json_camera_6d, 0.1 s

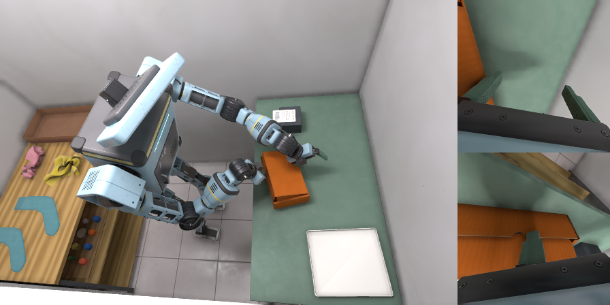R 159 100 1247, 55 16 82, -56 -66 50, 0. L 377 41 1209, 74 36 57, 67 -33 -66, 108. Base. Camera 1229, -19 -48 -85
{"right": {"position": [0.159, 0.100, 1.247], "rotation": [-0.626, 0.730, 0.275, -0.556, -0.664, 0.499], "gripper": 0.000}, "left": {"position": [0.377, 0.041, 1.209], "rotation": [0.045, -0.871, 0.489, 0.674, -0.335, -0.658], "gripper": 0.108}, "base": [0.000, 0.000, 0.000]}

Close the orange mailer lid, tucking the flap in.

{"right": {"position": [0.157, 0.101, 1.248], "rotation": [-0.626, 0.730, 0.274, -0.556, -0.665, 0.499], "gripper": 0.000}, "left": {"position": [0.378, 0.042, 1.211], "rotation": [0.046, -0.871, 0.489, 0.674, -0.334, -0.659], "gripper": 0.109}, "base": [0.000, 0.000, 0.000]}
